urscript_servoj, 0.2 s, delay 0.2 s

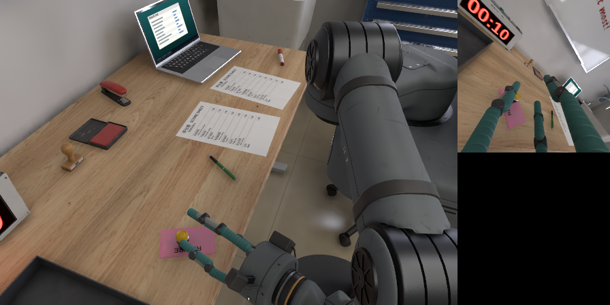R joints -48 -62 95 105 150 -83 131, 359 241 126, 94 -33 -13, 12 -5 99, 62. Torso joints 808. Camera 168 574 669, 27 -69 -67, -93 -37 1
servoj([-0.8455, -1.0817, 1.6626, 1.8340, 2.6107, -1.4484, 2.2791])
rq_move(131)
set_torso([0.808])

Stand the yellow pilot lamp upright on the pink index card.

servoj([-0.8483, -1.0718, 1.6659, 1.8270, 2.6213, -1.4663, 2.2811])
